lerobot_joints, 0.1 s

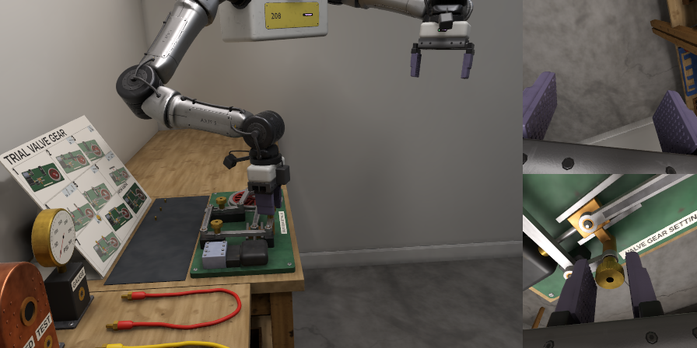R joints 12 48 -36 98 46 -79 0, 407 -360 83, 1 1 -100, -51 86 0, 31. L joints 71 15 -72 82 -107 91 -7, 572 6 344, 2 -15 -99, -94 -35 3, 94. Torso joints 746. Base. Camera 1132 -890 450, -78 55 -31, 59 80 -6
{"right_j1.pos": 11.9, "right_j2.pos": 48.3, "right_j3.pos": -36.2, "right_j4.pos": 98.2, "right_j5.pos": 46.4, "right_j6.pos": -79.3, "right_j7.pos": -0.4, "right_grip.pos": 33, "left_j1.pos": 71.1, "left_j2.pos": 15.3, "left_j3.pos": -72.3, "left_j4.pos": 82.1, "left_j5.pos": -107.3, "left_j6.pos": 91.0, "left_j7.pos": -6.7, "left_grip.pos": 100, "t1.pos": 745.9, "forward.pos": 0.0, "left.pos": 0.0, "turn_left.pos": 0.0}

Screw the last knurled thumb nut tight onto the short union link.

{"right_j1.pos": 16.2, "right_j2.pos": 51.3, "right_j3.pos": -43.4, "right_j4.pos": 98.0, "right_j5.pos": 49.1, "right_j6.pos": -76.3, "right_j7.pos": -28.8, "right_grip.pos": 33, "left_j1.pos": 71.1, "left_j2.pos": 15.2, "left_j3.pos": -72.3, "left_j4.pos": 82.1, "left_j5.pos": -107.3, "left_j6.pos": 91.0, "left_j7.pos": -6.7, "left_grip.pos": 100, "t1.pos": 745.9, "forward.pos": 0.0, "left.pos": 0.1, "turn_left.pos": 0.0}
